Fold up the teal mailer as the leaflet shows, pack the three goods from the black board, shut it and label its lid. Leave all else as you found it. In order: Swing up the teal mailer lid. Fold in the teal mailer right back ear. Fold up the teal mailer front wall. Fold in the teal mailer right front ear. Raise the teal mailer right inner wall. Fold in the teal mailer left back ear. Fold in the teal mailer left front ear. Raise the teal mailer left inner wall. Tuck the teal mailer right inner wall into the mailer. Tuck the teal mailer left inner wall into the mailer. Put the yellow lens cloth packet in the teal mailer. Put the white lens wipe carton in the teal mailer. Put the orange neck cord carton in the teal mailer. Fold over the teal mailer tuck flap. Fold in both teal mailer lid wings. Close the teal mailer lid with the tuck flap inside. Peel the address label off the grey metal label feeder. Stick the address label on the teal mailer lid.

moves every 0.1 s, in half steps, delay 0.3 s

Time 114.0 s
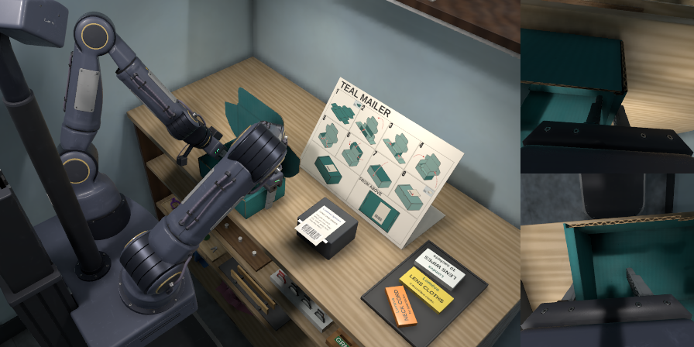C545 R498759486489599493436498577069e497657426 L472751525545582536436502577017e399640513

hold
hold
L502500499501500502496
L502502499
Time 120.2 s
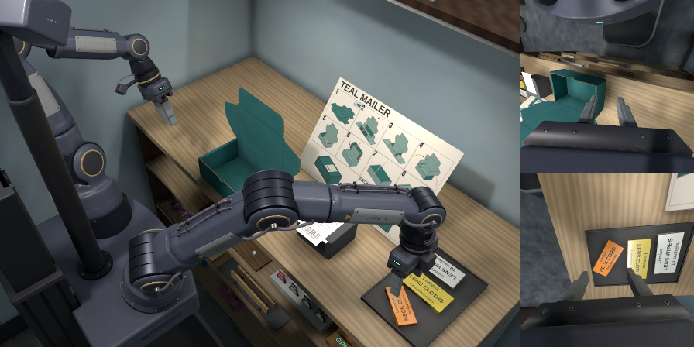C545 R582734400504599490576503564070e504657394 L435716522534591476441541570034e356634494

B509498500
B509498500
B510498500
B510498500
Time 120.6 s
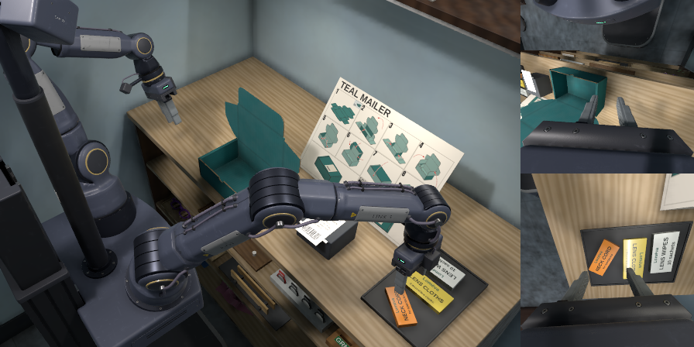C545 R585734401505599490576503564070e507657396 L437716524534591476441541570034e359634496

B510498500
B510497500
B510497500
B510498500
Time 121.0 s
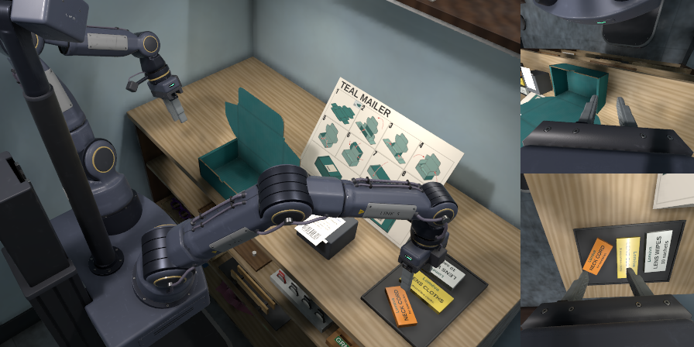C545 R589734403505599490576503564070e511657398 L442716526534591476441541570034e363634498

B510498500
B509498500
B509498500
B508498500
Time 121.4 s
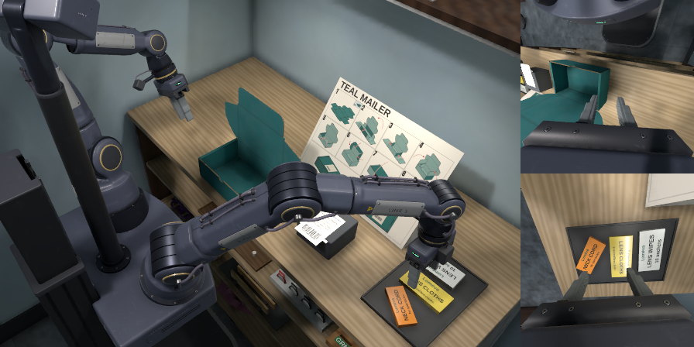C545 R593734405505599490576503564070e515657400 L445716528534591476441541570034e367634500

B507499500
B506499500
B506499500
B505499500
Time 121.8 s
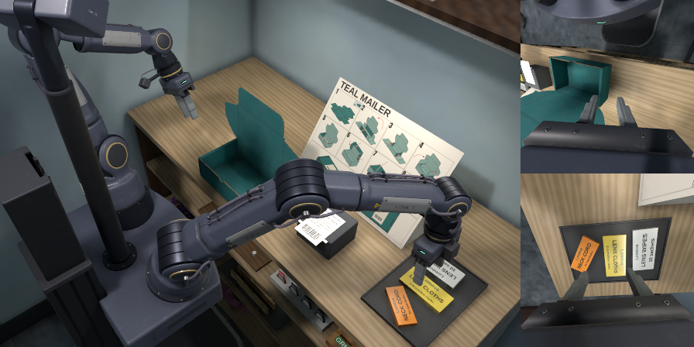C545 R596734407504599490576503564070e518657401 L449716529534591476441541570034e370634501

B503499499
B502499500
hold
hold
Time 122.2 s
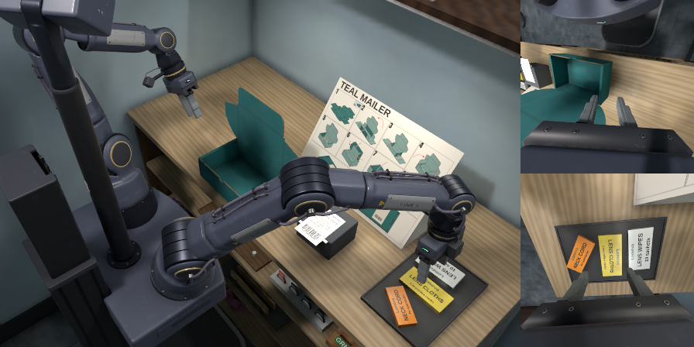C545 R598734408504599490576503564070e520657402 L451716531534591476441541570034e372634502

hold
hold
hold
hold
hold
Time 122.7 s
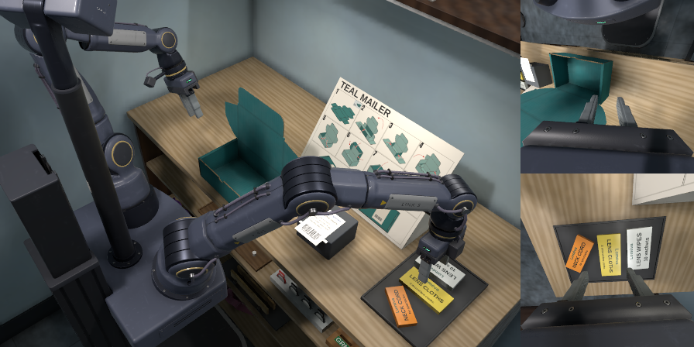C545 R598734408505599490576503564070e520657402 L451716531534591476441541570034e372634502

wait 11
R503558491500502500497
R506610481
R504600485
R498556494501500497500
R496528498
R497518499500500500497
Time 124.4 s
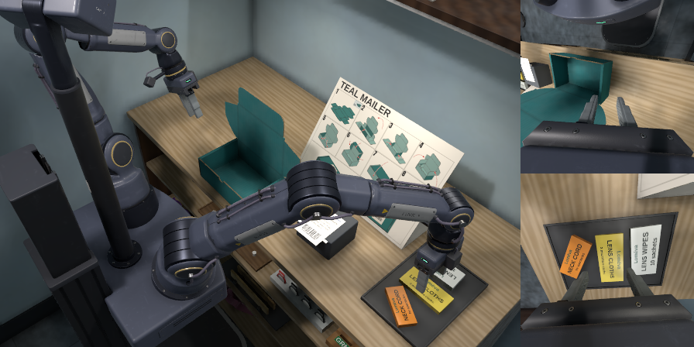C545 R599749406504599490577503564070e525663402 L451716531534591476441541570034e372634502

R497514499
R496514498498500501497
hold
R495514496498500504497
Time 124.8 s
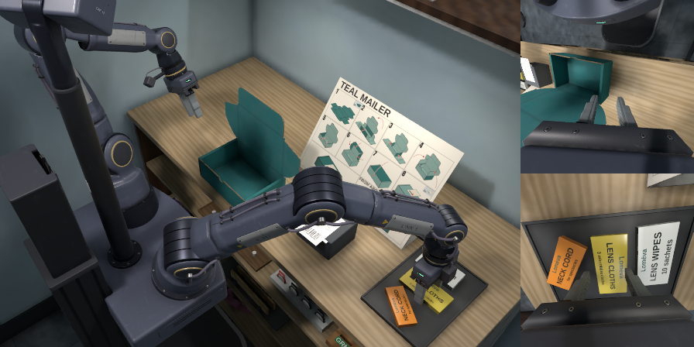C545 R600754405506599491577501564063e526663402 L451716531534591476441541570034e372634502

hold
R494512495498500504497
hold
R492512496496500505497
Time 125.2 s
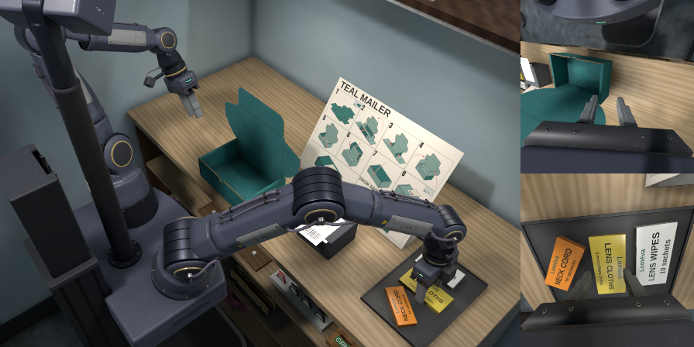C545 R600754406507599492577500564057e526663402 L451716531534591476441541570034e372634502

hold
R492512496496500505497
hold
R492514496498500504497
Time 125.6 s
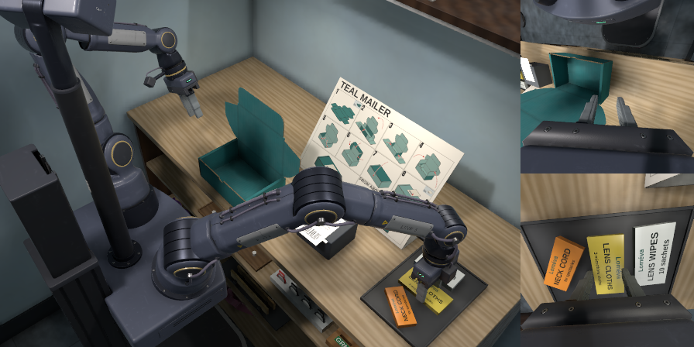C545 R600754406507599492577500564052e526663402 L451716531534591476441541570034e372634502

hold
R491512494498502504497
hold
R492512496498500504497
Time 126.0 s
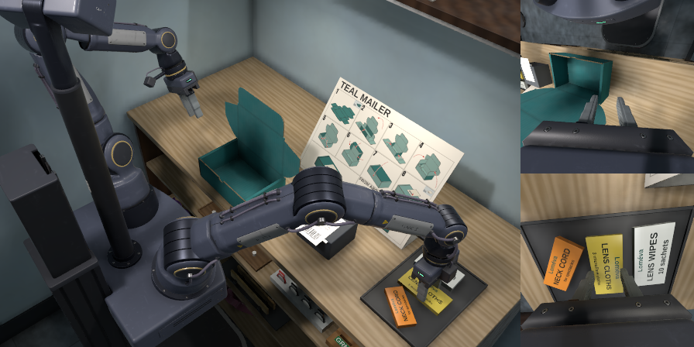C545 R600754406507599492577500564047e526663402 L451716531534591476441541570034e372634502

hold
R494512495498500504497
hold
R494512495497500502497
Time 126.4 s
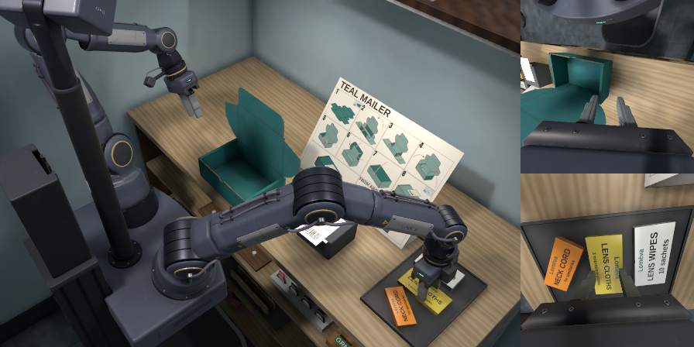C545 R600754406507599492577500563042e526663402 L451716531534591476441541570034e372634502

hold
R492512496498500504497
hold
R492512496498500504497
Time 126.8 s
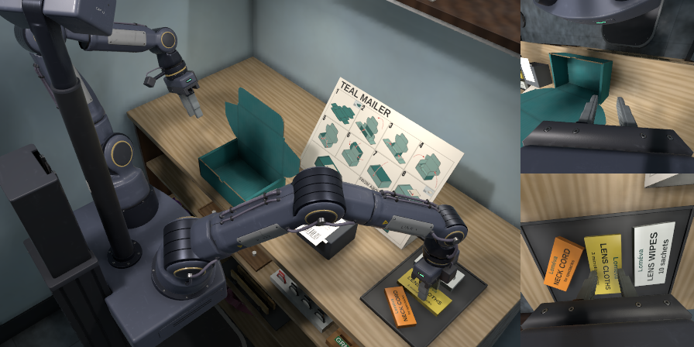C545 R600754406507599492577500563037e526663402 L451716531534591476441541570034e372634502

hold
R494512495498500504497
hold
R494512495497500502497
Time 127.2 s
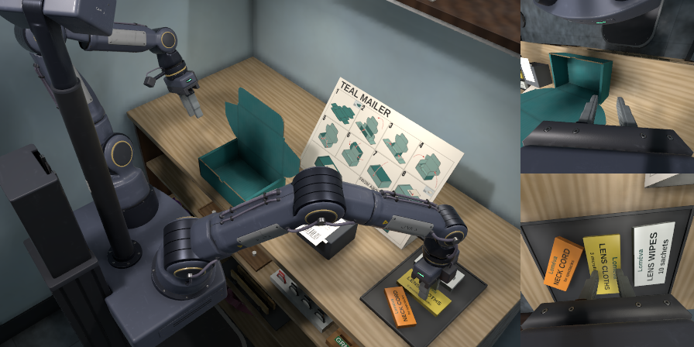C545 R600754406507599492577500563032e526663402 L451716531534591476441541570034e372634502

hold
R492512496498500504497
hold
R492514496498500504497
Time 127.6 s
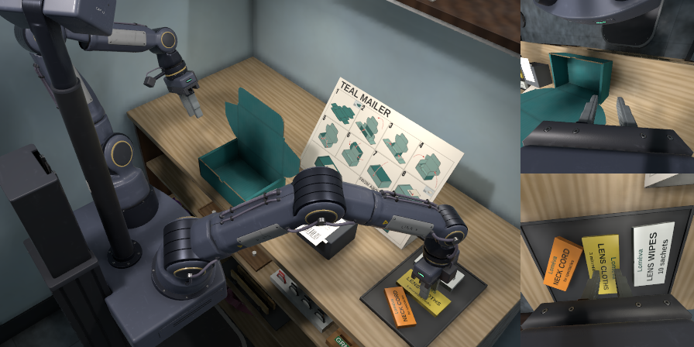C545 R600754406507599492577500563027e526663402 L451716531534591476441541570034e372634502

hold
R494512495498500504497
hold
R494514495497500502497
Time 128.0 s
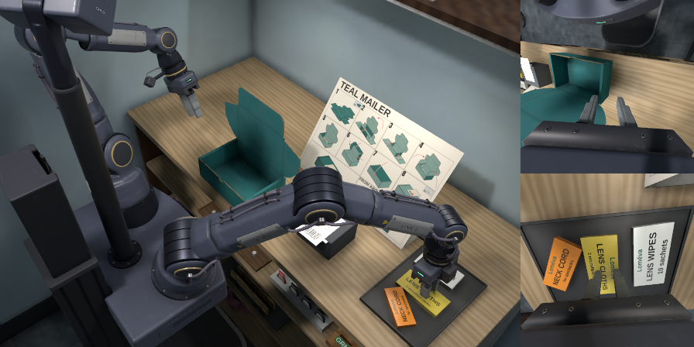C545 R600754406507599492577500563022e526663402 L451716531534591476441541570034e372634502

hold
R491512494498500504497
hold
R491514494498500504497
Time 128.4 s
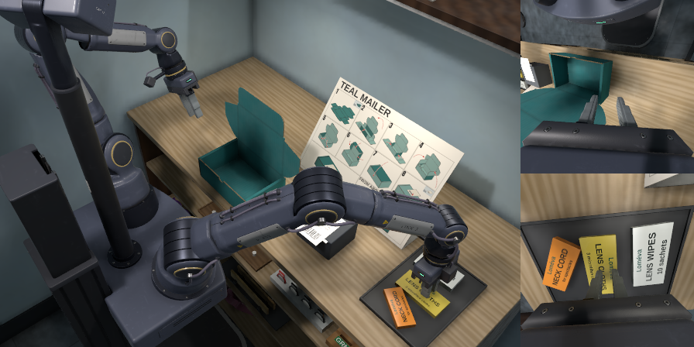C545 R600754406507599491577500563016e526663402 L451716531534591476441541570034e372634502

hold
R494512495498500504497
hold
R494512495497500502497
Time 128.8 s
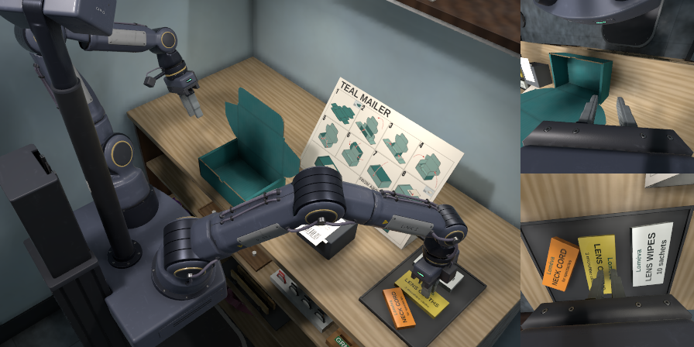C545 R600754406506599492577500564012e526663402 L451716531534591476441541570034e372634502

hold
hold
R495514496499500503500
hold
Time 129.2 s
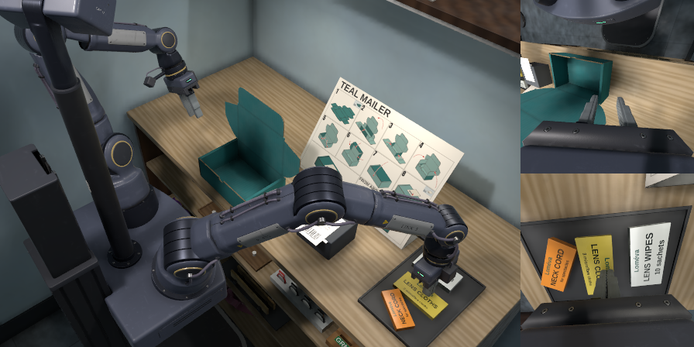C545 R600754406506599491577501564000e526663402 L451716531534591476441541570034e372634502

hold
R495498496
R492482496497500502540
R489466495498500501540
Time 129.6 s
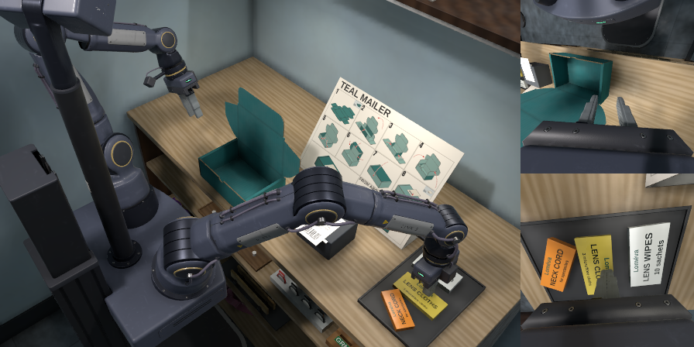C545 R600754406506599491577501564000e526663402 L451716531534591476441541570034e372634502

R482460495500500500540
R478466493500502500540
R479474495500504500540
R486484497500502500540
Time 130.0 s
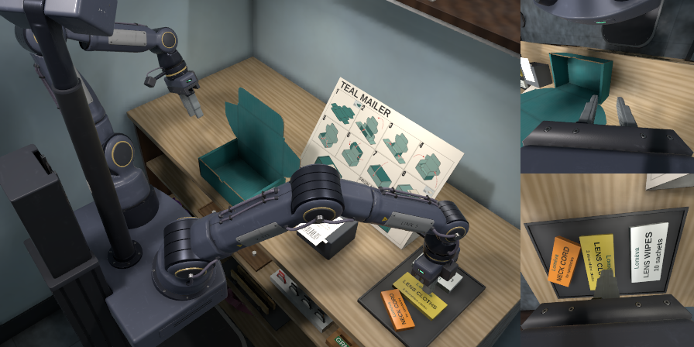C545 R598749405505599491577502563006e523660402 L451716531534591476441541570034e372634502

R494492499500500500538
hold
hold
hold
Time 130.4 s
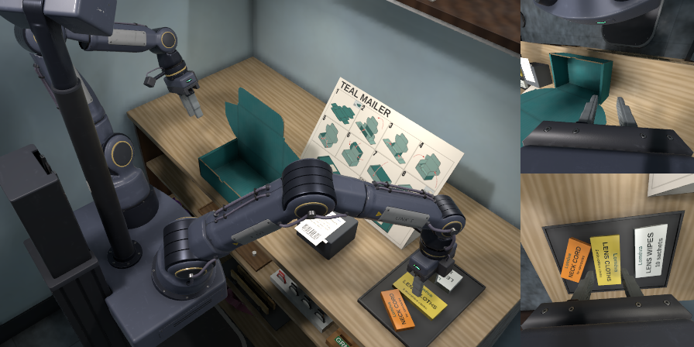C545 R595745404505599490578502562063e520657401 L451716531534591476441541570034e372634502

R503516493501500497497
R508532487502500496500
R506540488503500498500
R502536496
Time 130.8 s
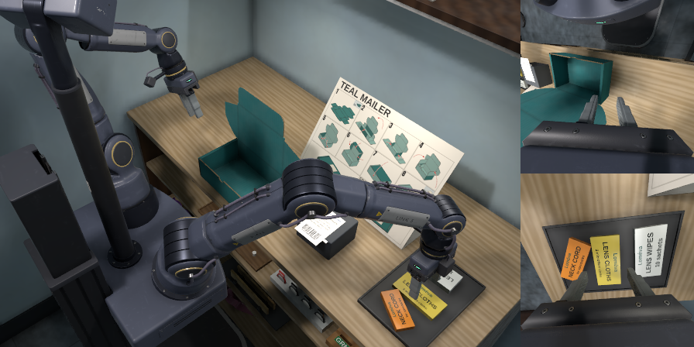C545 R596747404506599491578502562072e521658401 L451716531534591476441541570034e372634502

R497528499
R497520499
hold
R497502499
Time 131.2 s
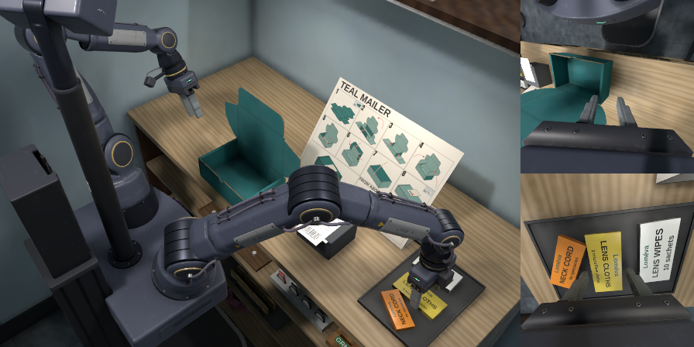C545 R597755402506599492578500562069e524661400 L451716531534591476441541570034e372634502

R497498499500500500497
hold
R498498501500500500497
hold
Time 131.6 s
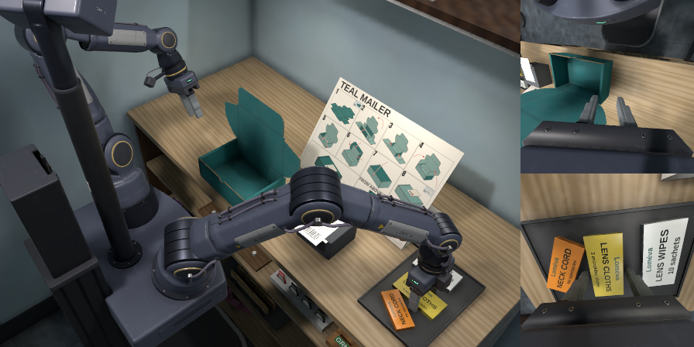C545 R597756402506599492578500562066e524661400 L451716531534591476441541570034e372634502

R497498499500500500497
hold
R497498499500500500497
hold
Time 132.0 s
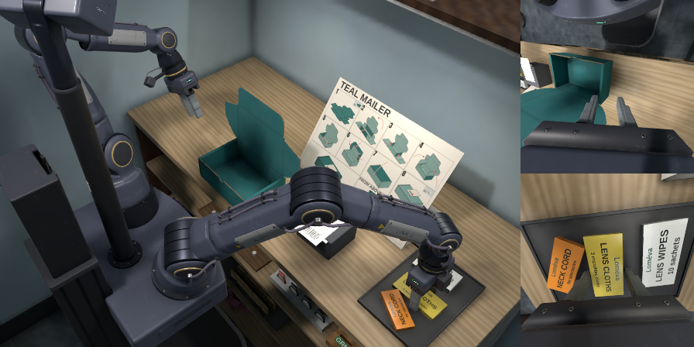C545 R597756402506599492578500562060e524661400 L451716531534591476441541570034e372634502

R497498499499500498497
hold
hold
R500498500
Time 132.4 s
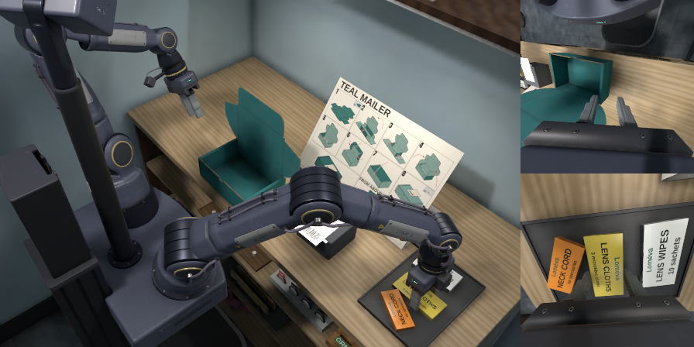C545 R597756402506599492578500562057e524661400 L451716531534591476441541570034e372634502

hold
hold
hold
R497484499
R497464499
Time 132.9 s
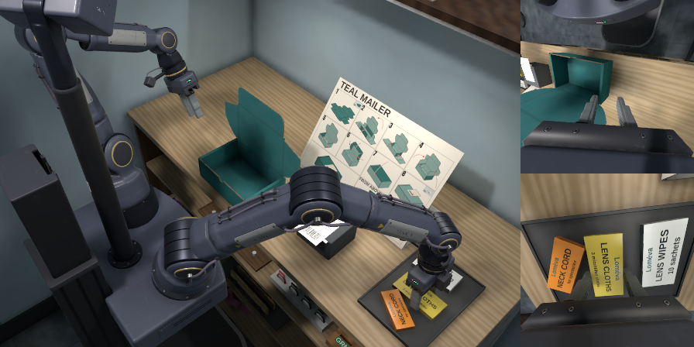C545 R597756402507599491578500562057e524661400 L451716531534591476441541570034e372634502

R497424499
R491396504500498500500
R469400519500486500500
R443432534500474500500e444452485
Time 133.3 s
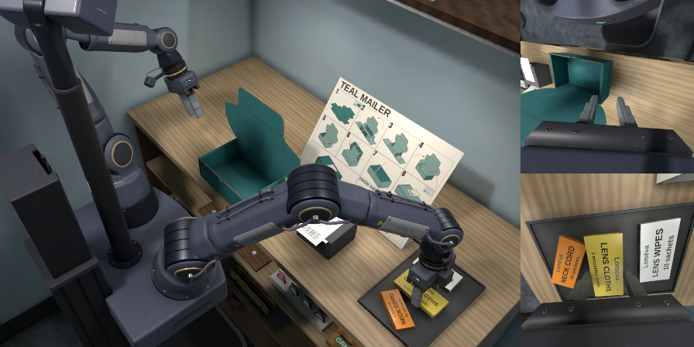C545 R597748402507599491578500562057e521658400 L451716531534591476441540570034e372634502

R417466552500462500500
R398488563501452502500
R386496571501446502500
R388498567500448500500
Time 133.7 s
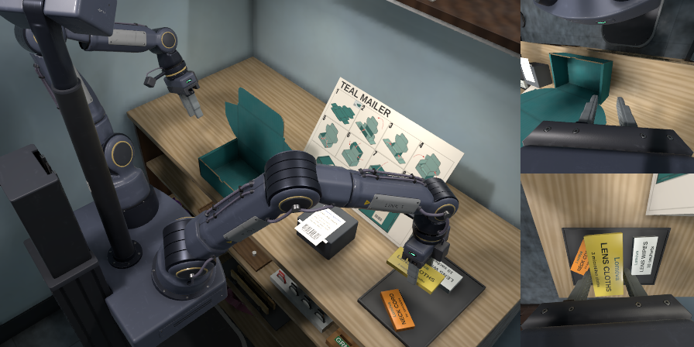C545 R586733409508599493566500575057e509647398 L451716531534591476441540570034e372634502

R389498569500450500500
R389498569501450502500
R387500568501448502500
R388500567501448502500
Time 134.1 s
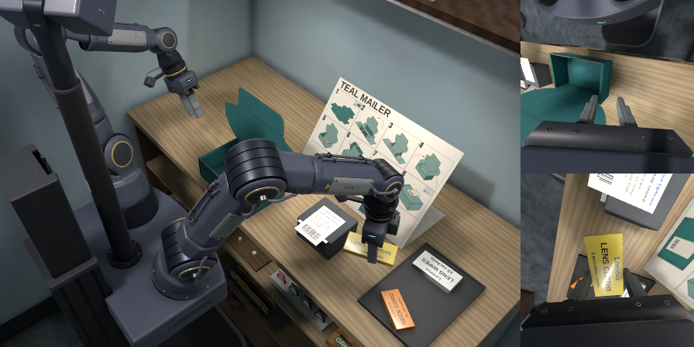C545 R561732425511599497531500595057e493639394 L451716531534591476441541570034e372634502

R389498569500448500500
R388498570500448500500
R389498569501448502500
R392498572501450502500
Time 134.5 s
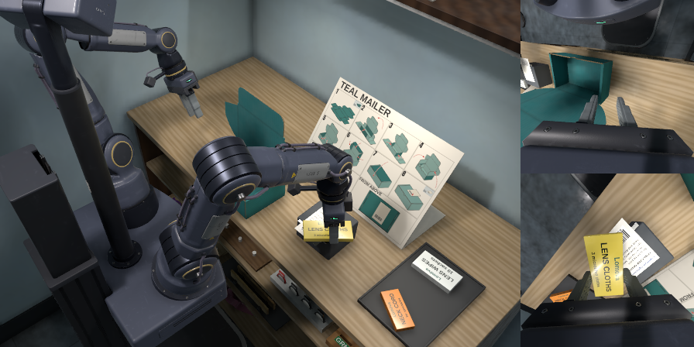C545 R537732440511599501491500600057e483635391 L451716531534591476441541570034e372634502

R402500580501460502500
R410500588499470503500
R421500600499478503500
R429502609501486502500
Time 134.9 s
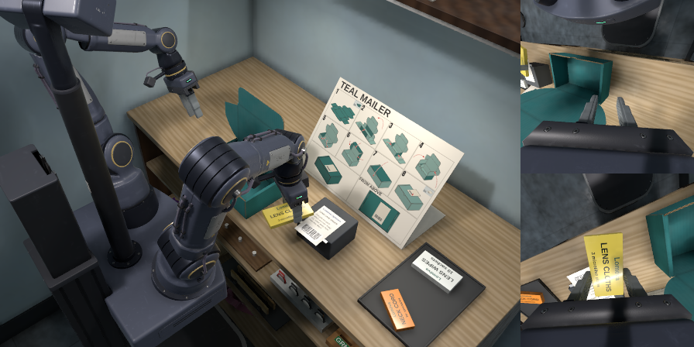C545 R514732456511599505456500590057e481635391 L451716531534591476441541570034e372634502

R432502612501490502500
R430502611501490502500e544516603
R432502610503490501500e532520607
R432504610503490501500
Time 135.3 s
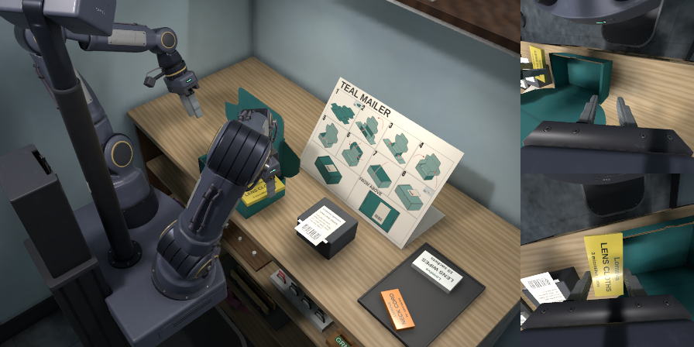C545 R498733479509599505445501583057e492637408 L451716531534591476441541570034e372634502

R438512603500490500500
R450528586500490500500
R474566557
R494596531503498501500
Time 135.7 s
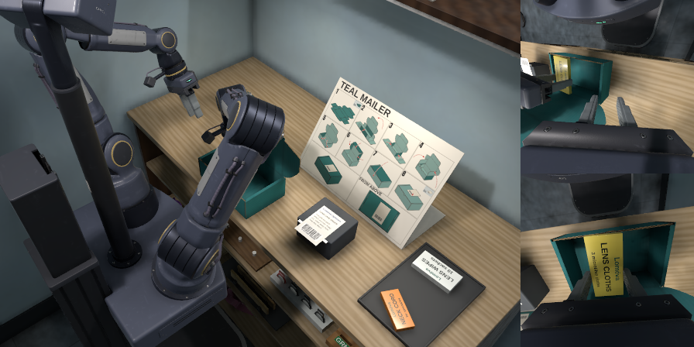C545 R483734503509599506438501579057e496641432 L451716531534591476441541570034e372634502

R504588509
R502560499
R501538497e508516519
R501526497e509514513
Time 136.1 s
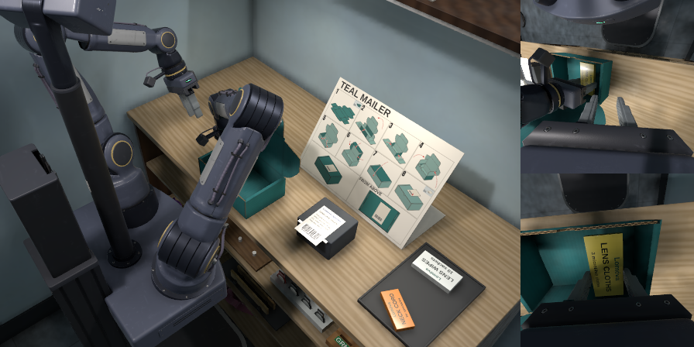C545 R480753512508599506436500577057e497648447 L451716531534591476441541570034e372634502

R501512497
hold
hold
hold
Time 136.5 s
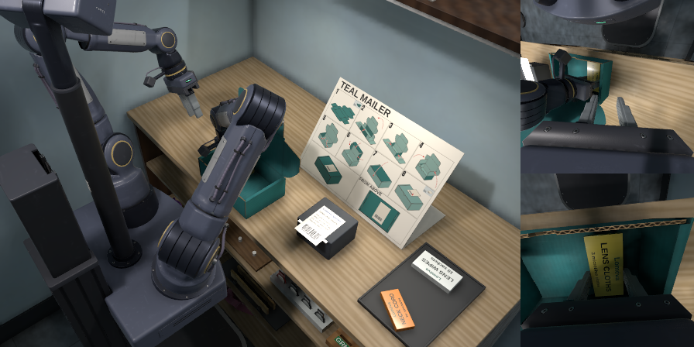C545 R480758512508599507436500577057e498651451 L451716531534591476441541570034e372634502

R501500497
R502500496
hold
R502500496
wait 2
R501500497500500500511
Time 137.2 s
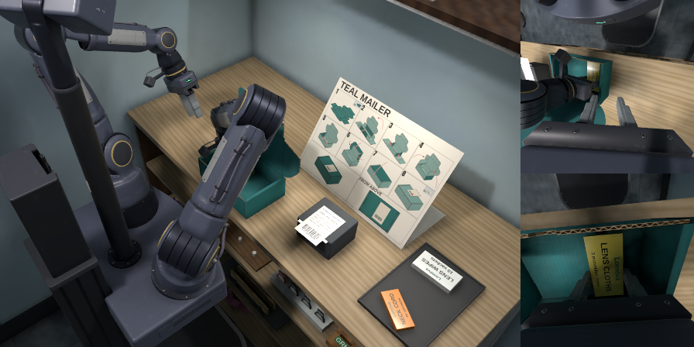C545 R480758512508599507436500577057e498651450 L451716531534591476441541570034e372634502

hold
hold
hold
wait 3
R499496498
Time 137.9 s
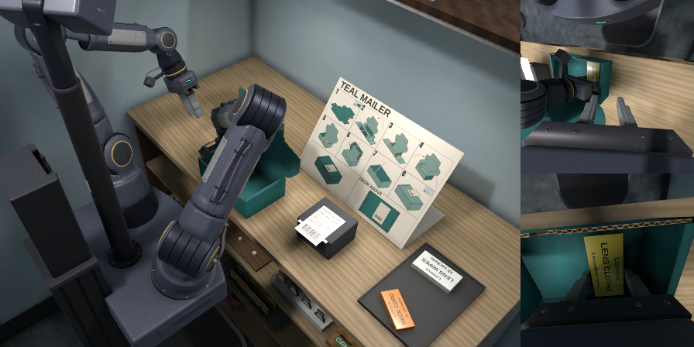C545 R481758511508599507436500577068e498651450 L451716531534591476441541570034e372634502

R499490498
R499472498
R497450495
R485422481
R478404464
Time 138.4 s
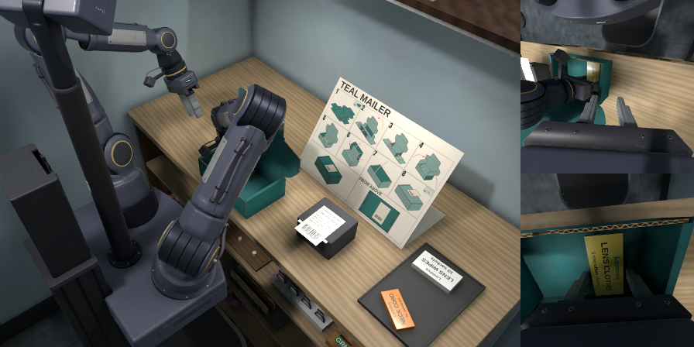C545 R480754511508599507436500577068e498650449 L451716531534591476441541570034e372634502

R500422440500504500500
R529452419500508500500
R556476405500512500500
R571488398500514500500
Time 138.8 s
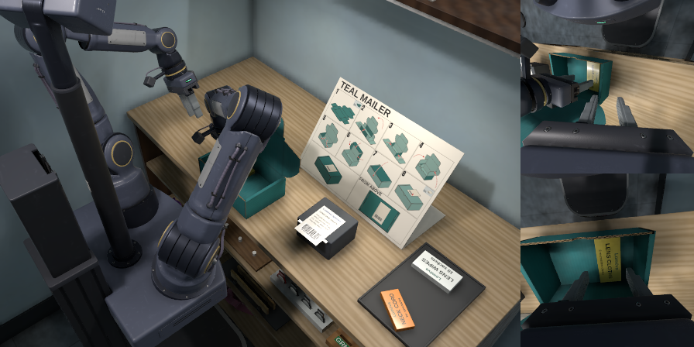C545 R478738504508599507437500578068e495642435 L451716531534591476441541570034e372634502

R576494395498514501500
R576494395498514501500
R574494396499514498500
R575494397499514498500
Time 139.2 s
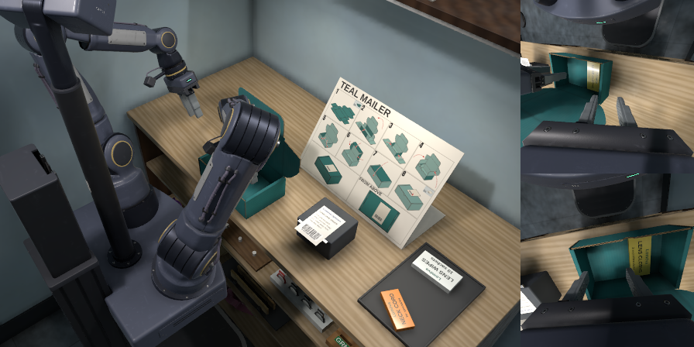C545 R495734480508599506446499584068e493637411 L451716531534591476441541570034e372634502

R584494403500518500500
R590496416500524500500
R605498433497532499500
R615498445497542499500
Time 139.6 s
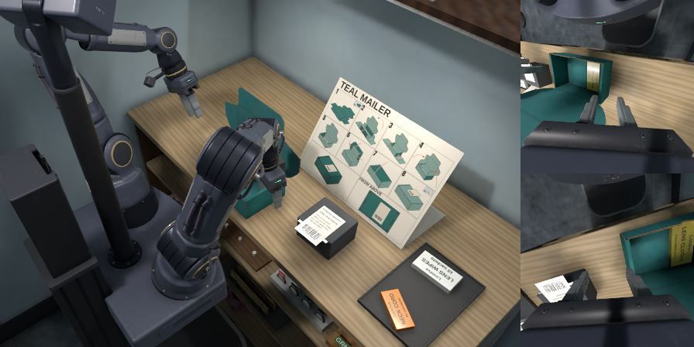C545 R510733461509599506455499589068e484635393 L451716531534591476441541570034e372634502

R621500453499546498500
R621502458499548498500
R620502459500546500500
R621500458500546500500
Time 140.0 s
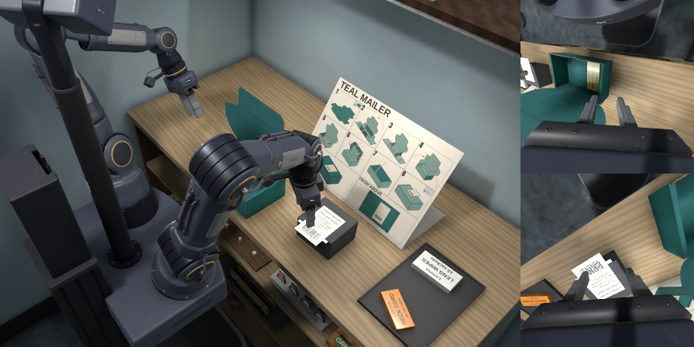C545 R534733448510599502483499599068e486636393 L451716531534591476441541570034e372634502

R620500456499546498500e561528519
R623502457499548498500
R621502458499548498500
R620500459501546497500
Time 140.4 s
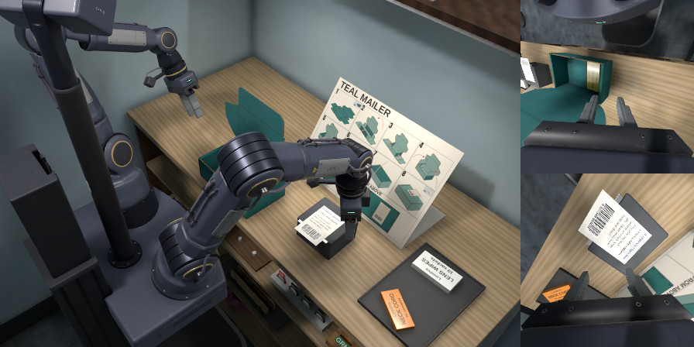C545 R561733438509600498518500598068e498640398 L451716531534591476441541570034e372634502

R618500460501546497500
R620500459499546498500
R614502461499542498500
R602500464501540497500
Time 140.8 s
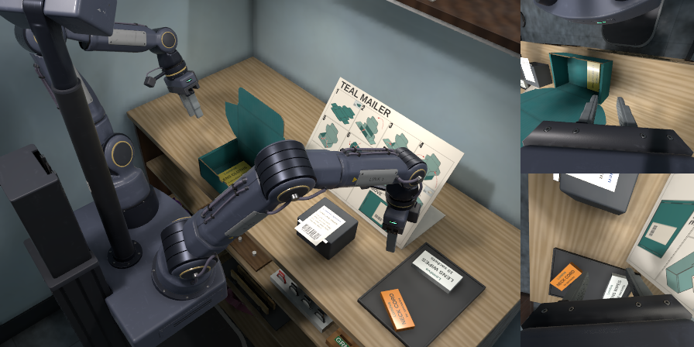C545 R588734429509600495552500585068e514650404 L451716531534591476441541570034e372634502

R565500477502526499500
R529498490500512500500
hold
R500498500
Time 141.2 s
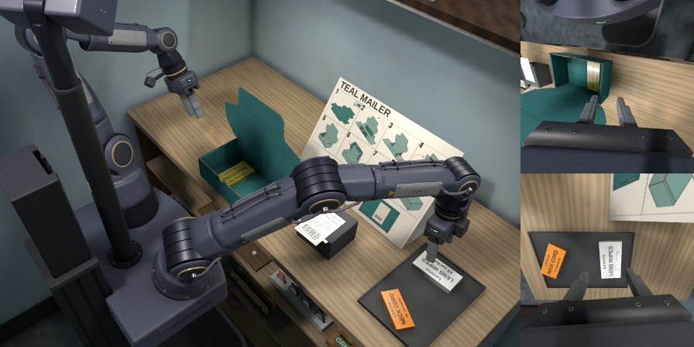C545 R609734421506600493574500567068e528666409 L451716531534591476441541570034e372634502

hold
hold
hold
hold
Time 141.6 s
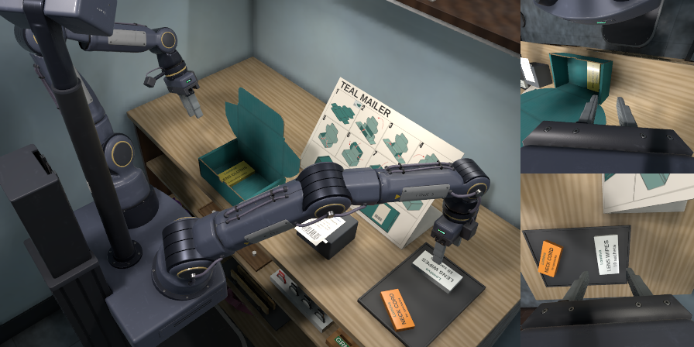C545 R610734421507600493574500567068e529668410 L451716531534591476441541570034e372634502

R497496502
R495496503
hold
hold
hold
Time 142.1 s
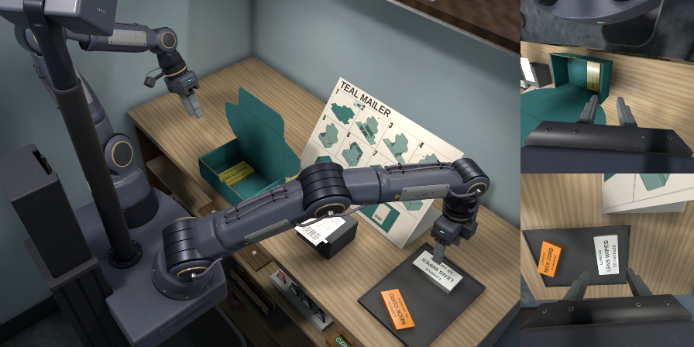C545 R609734421507600493574500567068e529667410 L451716531534591476441541570034e372634502

R498558501499500498503
R497610502
R496600501
R497558499
R497532499
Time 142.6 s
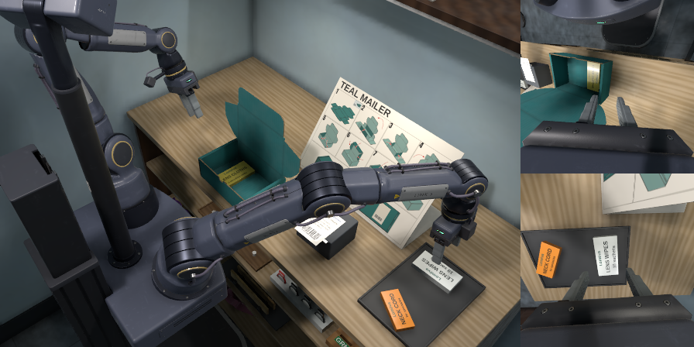C545 R609743421507599492574500567068e531670410 L451716531534591476441541570034e372634502

R497518499500500500497
R497508499
hold
hold
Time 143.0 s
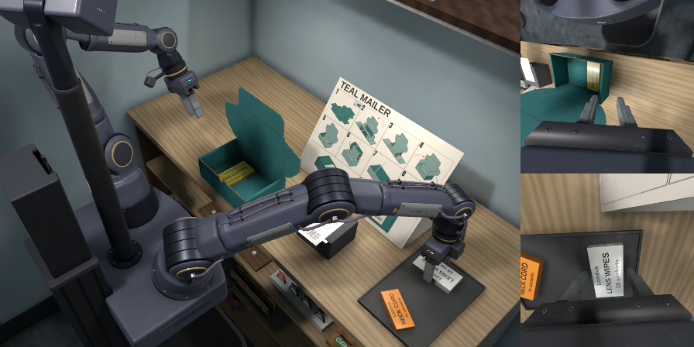C545 R609756422507599492574500567071e532672410 L451716531534591476441541570034e372634502

R497498499502500499497
hold
R498496501500500500497
R498496501
